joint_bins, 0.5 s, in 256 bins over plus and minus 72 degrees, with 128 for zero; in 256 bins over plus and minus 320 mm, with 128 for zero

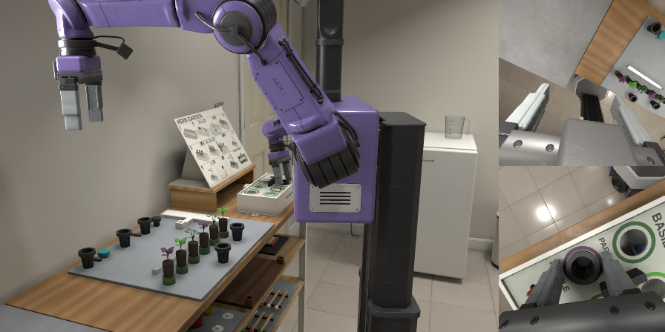R joints 91 106 64 58 -49 -100 15, 150 -762 87, -22 15 -97, 55 83 0, 58. L joints 154 12 22 69 15 -110 51, 544 219 484, 0 0 -100, 0 -100 0, 94. Torso joints 821. Base. Camera 153 1105 613, 7 -97 -24, -100 -7 -1

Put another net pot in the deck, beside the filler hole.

123 140 144 152 124 118 145 156 128 128 128 128 128 128 128 255 128 128 128 128
